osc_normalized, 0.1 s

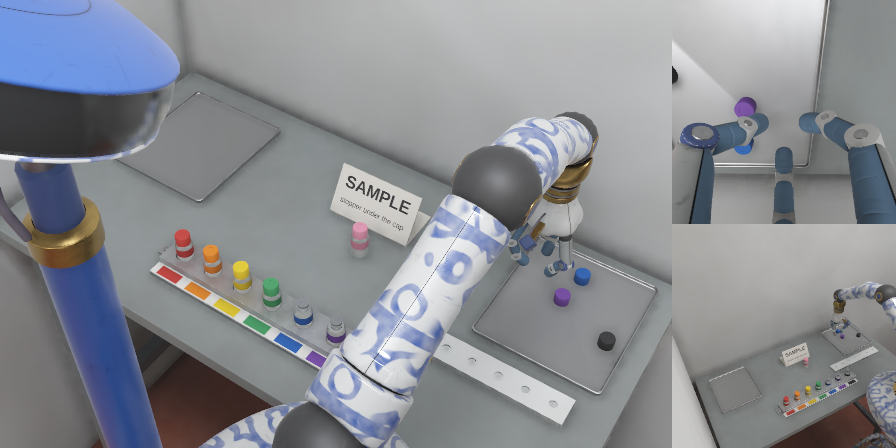R 632 -27 75, -1 0 -100, 51 86 0, 34, tips 0 -25 146, 22 12 147, -21 12 146. Base. Camera -327 -278 1134, 57 39 -72, 55 -83 0

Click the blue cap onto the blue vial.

[0.082, -0.098, -0.028, 0.000, 0.000, 0.000, 0.52, 0.000, 0.000, 0.000, 0.000, 0.000, 0.000, 0.000, 0.000, 0.000, 0.000, 0.000, 0.000]
